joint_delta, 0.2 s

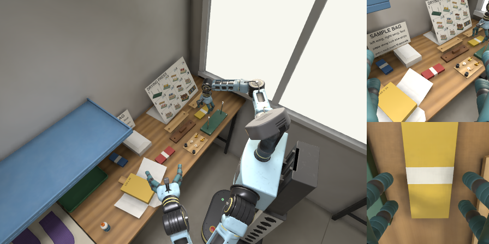R joints 81 76 -93 85 -91 79 -152, 462 -478 43, 0 0 -100, 95 -32 0, 74, tips 19 -45 131, 19 45 131, -19 45 131, -19 -45 131. L joints 15 56 36 132 -71 80 -98, 394 237 403, 58 -75 -33, -79 -61 -1, 112, tips 19 66 131, 19 -66 131, -19 -66 131, -19 66 131. Torso joints 653. Base. Camera 155 558 1231, 26 -56 -78, -91 -41 -1

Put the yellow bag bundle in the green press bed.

R499500500499500499499501t500499500i500500500m500500500r500500500
